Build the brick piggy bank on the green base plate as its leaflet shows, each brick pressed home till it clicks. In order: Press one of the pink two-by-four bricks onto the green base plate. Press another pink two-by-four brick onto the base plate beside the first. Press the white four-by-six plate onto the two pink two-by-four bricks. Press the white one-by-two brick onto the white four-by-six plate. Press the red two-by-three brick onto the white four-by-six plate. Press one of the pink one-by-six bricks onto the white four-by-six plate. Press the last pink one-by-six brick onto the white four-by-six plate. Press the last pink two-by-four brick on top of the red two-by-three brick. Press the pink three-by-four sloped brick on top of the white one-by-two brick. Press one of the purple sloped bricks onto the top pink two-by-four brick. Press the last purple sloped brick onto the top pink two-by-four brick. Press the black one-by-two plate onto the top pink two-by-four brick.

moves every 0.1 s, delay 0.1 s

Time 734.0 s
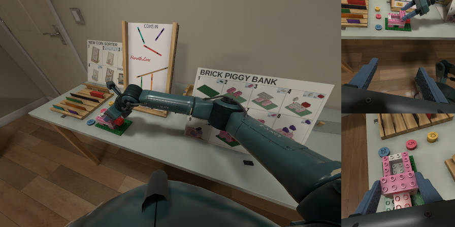C543 R434593349433569529540499592062e543560313 L381558272544564563582500442073e400504178 E495543

R500504500
hold
R500503500499500499500
hold
hold
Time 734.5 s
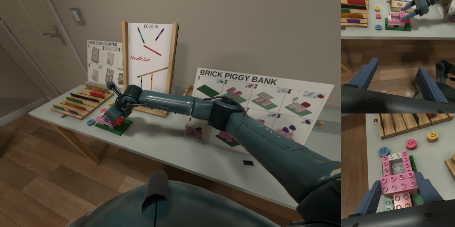C543 R434593350434569529540499592062e542561313 L381558272544564563582500442073e400504178 E495543

R501508500
R502513500499500499500
R502516500498500497500
R503518501
R503518501
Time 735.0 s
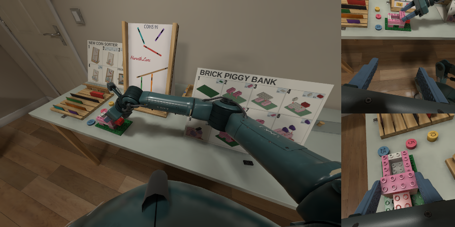C543 R434594350433569529540499592062e542561313 L381558272544564563582500442073e400504178 E495543

R503517501
R502511500498500498500
R500504500498500499500
R500503500498500500500
R500503500499500500511
hold
